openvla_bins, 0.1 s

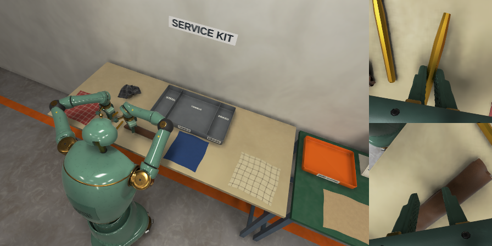R -367 43 1470, -6 62 78, -57 -66 48, 36. L -552 -43 1562, -7 62 78, -79 -51 33, 13. Base. Camera 1287, 7 -62 -78

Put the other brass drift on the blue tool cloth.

122 127 130 128 124 123 84 122 127 126 127 136 138 0 128 128 128
